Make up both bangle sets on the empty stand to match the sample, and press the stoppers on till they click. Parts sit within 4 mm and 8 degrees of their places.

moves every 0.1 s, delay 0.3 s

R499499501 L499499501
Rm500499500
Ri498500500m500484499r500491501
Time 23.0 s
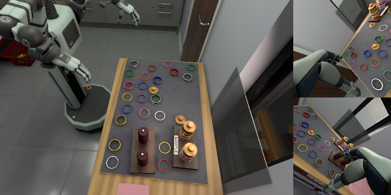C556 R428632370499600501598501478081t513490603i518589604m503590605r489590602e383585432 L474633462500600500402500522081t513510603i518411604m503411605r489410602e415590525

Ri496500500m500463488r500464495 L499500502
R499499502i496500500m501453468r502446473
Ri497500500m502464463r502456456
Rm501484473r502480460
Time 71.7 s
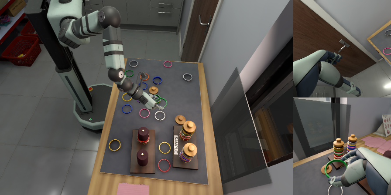C556 R514679364566568531542500409036t514506605i513572605m505537553r492536547e460597416 L498614513500600500402500482081t513510603i518411604m503411605r489410602e419571548

R468498454
R470499457500501499500
R478505468500502499500
R486509481
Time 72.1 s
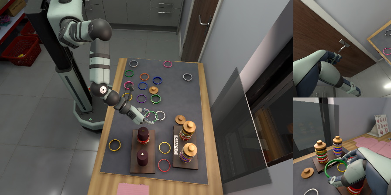C556 R501678343566569530541500409036t514506605i513572605m505537553r492536547e453600400 L497614513500600500402500482081t513510603i518411604m503411605r489410602e419571548

R494506493
R498501499499500500500
Rt502513499r500501499
hold
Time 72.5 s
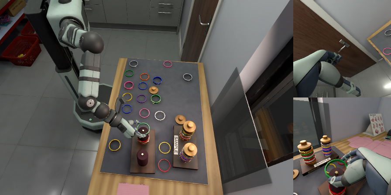C556 R493680331567568530540500408036t514506605i513572605m505537553r492536547e446606389 L497614513500600500402500482081t513510603i518411604m503411605r489410602e419571549

hold
hold
R499500502
hold
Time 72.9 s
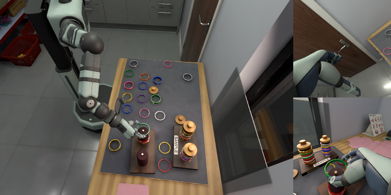C556 R493681331567568529540500408036t515507605i513572605m505537553r492536547e445606388 L498614513500600500402500482081t513510603i518411604m503411605r489410602e419571549

hold
R499498501
Rt499512500
hold
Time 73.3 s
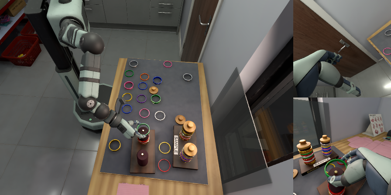C556 R493681331567568529540500408036t515507605i513572605m505537553r492537546e445606388 L498614513500600500402500482081t513510603i518411604m503411605r489410602e419571549

R499503501500500499500
R499510501500500497500
R498516501500500497500
R498518501500500498500
R499521501
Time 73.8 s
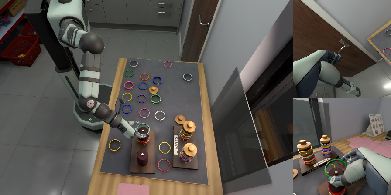C556 R493681331567568529540500408036t514506605i513572605m505537553r492537546e445607388 L497614513500600500402500482081t513510603i518411604m503411605r489410602e419571549

R499526501
R499527501
R499524501
R499517501
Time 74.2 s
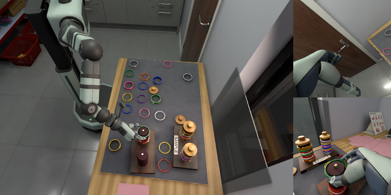C556 R493689331569566529540499408036t514506605i513572605m505537553r492537546e444612384 L497614513500600500402500482081t513510603i518411604m503411605r489410602e419571548

R499507501
R498501501
hold
hold
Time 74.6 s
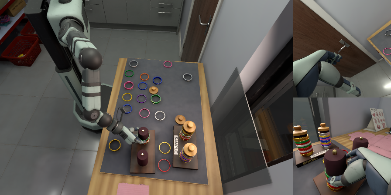C556 R493700331569566529540499408036t514506605i513572605m505537553r492537546e442619381 L498614513500600500402500482081t513510603i518411604m503411605r489410602e419571549

R499500501t500506500i500494500
Rt499500500i500499500
R499501501t500499500i500501500
hold
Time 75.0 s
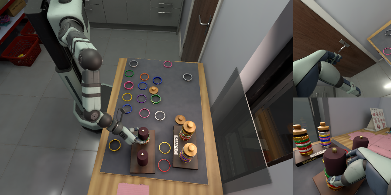C556 R493700331569566529540499408036t514506605i513572605m505537553r492537546e442619380 L498614513500600500402500482081t513510603i518411604m503411605r489410602e419571549

R498500500t499499500i500501500
R498497500i500501500
R497487500t499495500i500505500
R497475501t499491500i500509500m500499504r500499504
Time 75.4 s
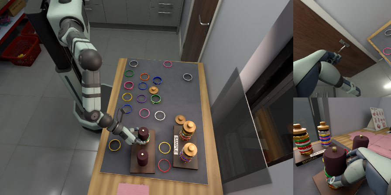C556 R493701331569566529540499408038t514504605i513573605m505537553r492537546e442620380 L497614513500600500402500482081t513510603i518411604m503411605r489410602e419571549

R498461506t499489499i500511500m500499506
R502452512t499491498i500509499m500499507r500499504e514469522
R511454523t500496499m500500505r500499504
R520463533500500501500m500500504r500499504
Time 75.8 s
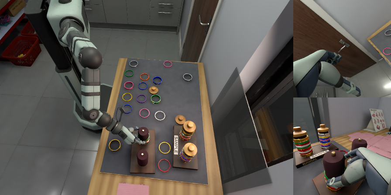C556 R492696331569566529540499408046t513499605i512578605m505537553r492536547e443617382 L498614513500600500402500482081t513510603i518411604m503411605r489410602e419571549

R526479540r500499504
R528493543
R525516539500500501500
R520535532
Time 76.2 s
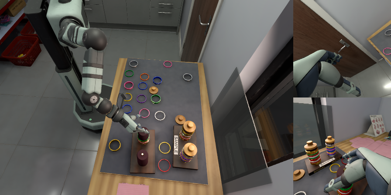C556 R495680337569566529540498408057t513491604i512585605m505536560r492535552e449603394 L497614513500600500402500482081t513510603i518411604m503411605r489410602e419571549

R517545526500500501500e519526506
R515548523e518530503
R515547524500500501500e516530502
R513544523e513529501
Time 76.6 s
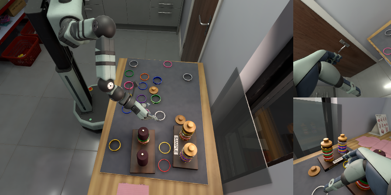C556 R507681354568567529540499408056t513491604i512584605m505536562r492534555e457601404 L498614513500600500402500482081t513510603i518411604m503411605r489410602e419571549

R510535518e510525501
R506525513
R503512507
hold
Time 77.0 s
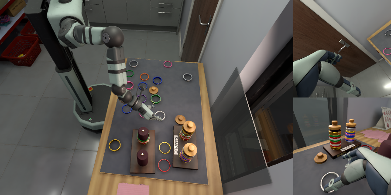C556 R514704365567568529540500408056t513491604i512584605m505536562r492534555e463613406 L498614513500600500402500482081t513510603i518411604m503411605r489410602e419571549

hold
hold
hold
hold
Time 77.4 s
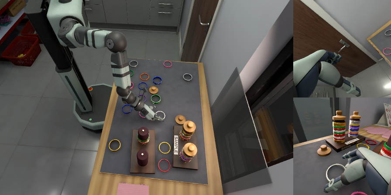C556 R516712368567568529540500408056t513491604i512584605m505536562r492534555e465618406 L498614513500600500402500482081t513510603i518411604m503411605r489410602e419570549

R499512501t500506501i500498500
R498522500t500509501i500494500
R498518500t500511501i500492500
Rt500511500i500494499
Rt498511500
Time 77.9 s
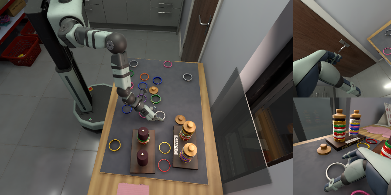C556 R516713369567568529540500408055t513492604i512583606m505536562r492534555e465619406 L497614513500600500402500482081t513510603i518411604m503411605r489410602e419571549

R499501501t498509500i500493499
Rt498504500i500497500
Rt498504500i500496500
Ri500496500
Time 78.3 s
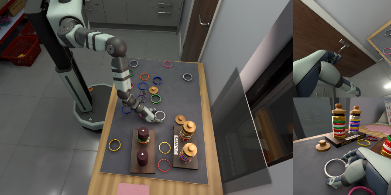C556 R516717368568568529540500408040t515503605i513575606m505536562r492534555e466623404 L497614513500600500402500482081t513510603i518411604m503411605r489410602e419571549

R499499500
R498489500
R497477498t498502500i499498500
R493463493500499500500t500506500i500494500m500501499r500500499
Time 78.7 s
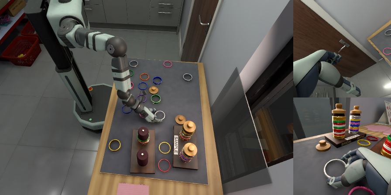C556 R516717368568568529540500408039t515503605i513573605m505536562r492534555e466623404 L497614513500600500402500482081t513510603i518411604m503411605r489410602e419571548

R488454486t501510500i500489500m500500497r500500497
R484452479500500500500t502512500i501488500
R483453476t501512500i501488499m500500497e488475499
R482454474m500500497r500500498e487478498
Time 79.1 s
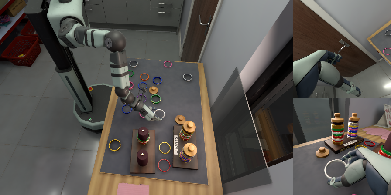C556 R515707366567568529540500408037t513505605i513572605m505537562r492534555e464616405 L498614513500600500402500482081t513510603i518411604m503411605r489410602e419571549

R481456472r500500498
R477463467t501513499m500500497r500500498
R474473462
R472484458m500500497r500500498
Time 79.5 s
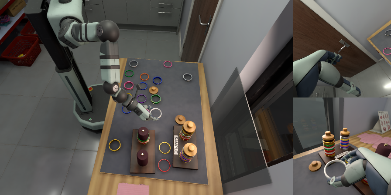C556 R508687355567568529540500408036t514505605i513570605m505536558r492534552e459605405 L498614513500600500402500482081t513510603i518411604m503411605r489410602e419571548

R472495459
R479505470
R487509482t500512500m500501499r500501498
R494506493
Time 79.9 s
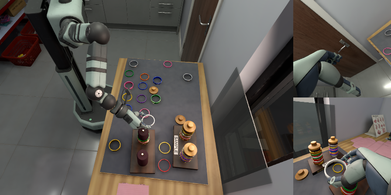C556 R497678338567568529540500408036t514505604i513571605m505536555r492534549e451602396 L497614513500600500402500482081t513510603i518411604m503411605r489410602e419571548

hold
R499499502
Rr500501499
R499500500
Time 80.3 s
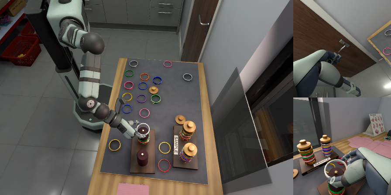C556 R493681331567568530540500408036t514505605i513571605m505537553r492535548e446607388 L498614513500600500402500482081t513510603i518411604m503411605r489410602e419571549

R499506500500500498500
R499512500501500496500
R499516500
R499518501500500498500
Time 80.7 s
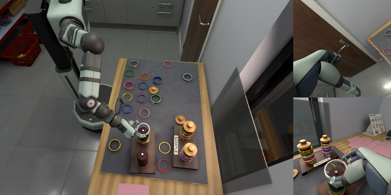C556 R493681331567568529540500408036t514505605i513571605m505537553r492536546e446607388 L497614513500600500402500482081t513510603i518411604m503411605r489410602e419571549

R499520501
R499523501
R499522501
R499520501
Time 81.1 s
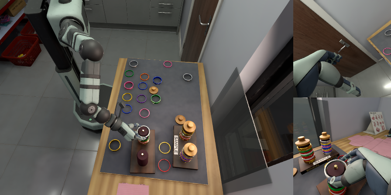C556 R493689331570565530540499408036t514505605i513571605m505537553r492536546e444612385 L497614513500600500402500482081t513510603i518411604m503411605r489410602e419571548

R499511500
hold
hold
R499500501t500509500i500492500
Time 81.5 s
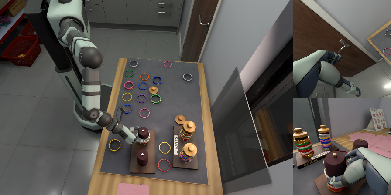C556 R493698331570565530540499408037t514505605i513570605m505537553r492536546e443618381 L498614513500600500402500482081t513510603i518411604m503411605r489410602e419571548

Rt500503500i500497500
R499501501t500499500i501500500
Ri501500500
R498500501t500499500i500501500
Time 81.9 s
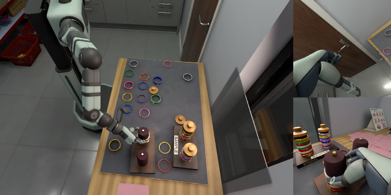C556 R493698331570565530540499408037t514505605i512571605m505537553r492536546e442619381 L497614513500600500402500482081t513510603i518411604m503411605r489410602e419571549

R497498501
R497488500t500497500i500503500
R497475501t500494500i500508500m500499503r500499503
R499462506t499491500i500511500m500500505r500499504
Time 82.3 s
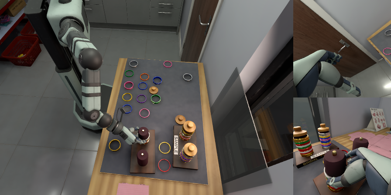C556 R493699331570565530540499408040t514503605i513572605m505537553r492536546e442619381 L498614513500600500402500482081t513510603i518411604m503411605r489410602e419571548

R503455514t499490499i500512499m500500505r500500505
R513459526500501500500m500500505r500499505
R523470538t499497499m500500504r500499504e523471538
R529478544500501501500t499500500m500500503r500499504
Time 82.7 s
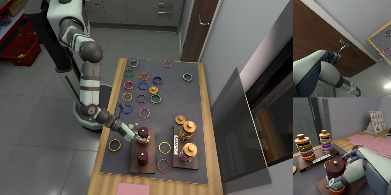C556 R493687332570565530540499408052t513495605i513582605m505537557r492535549e444613384 L497614513500600500402500482081t513510603i518411604m503411605r489410602e419571549

R531484546500501501500t500501500m500500502
R530490546500501500500
R530497546500501500500
R529505546500501501500
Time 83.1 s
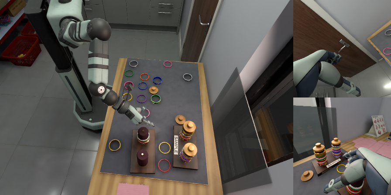C556 R503676348570566528538499408059t512491604i513587604m505537561r492534555e452599399 L498614513500600500402500482081t513510603i518411604m503411605r489410602e419571549

R530511546500501501500e519503543
R530516545500501500500
R530519545500501500500
R529520544500502500500
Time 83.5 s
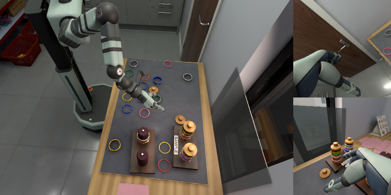C556 R516676367570566527537500407058t513492604i513587604m505537562r492534556e459594417 L497614513500600500402500482081t513510603i518411604m503411605r489410602e419571548

R528519544
R528519544500501500500
R529519544500501501500e511519531
R529520543500502501500
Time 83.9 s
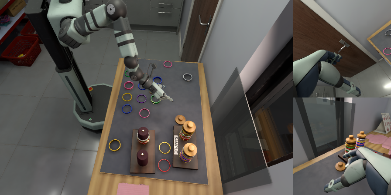C556 R527683383570567526535500406058t513492604i513587604m505537562r492534556e465598433 L498614513500600500402500482081t513510603i518411604m503411605r489410602e419571548

R529520544
R529519543499502500500
R529519543
R528520544500501500500
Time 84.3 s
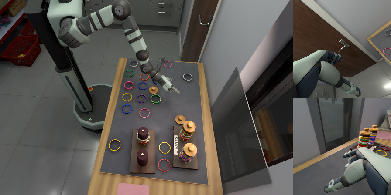C556 R541694404570567525533500406058t513492604i513587604m505537562r492534556e469605446 L497614513500600500402500482081t513510603i518411604m503411605r489410602e419571548

R528520543500501500500
R528519543500501500500
R526518541500501500500
R521514533500501500500
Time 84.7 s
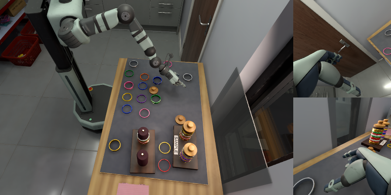C556 R554702423570568523532500405058t513492604i513587604m505537562r492534556e472615455 L497614513500600500402500482081t513510603i518411604m503411605r489410602e419571548

R514510523500501500500
R507504511
R501500504
hold
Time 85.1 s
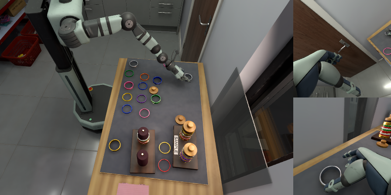C556 R564710438570568522530500405058t513492604i513587604m505537562r492534556e473628460 L498614513500600500402500482081t513510603i518411604m503411605r489410602e419571548

hold
hold
hold
R499499500
R500499499
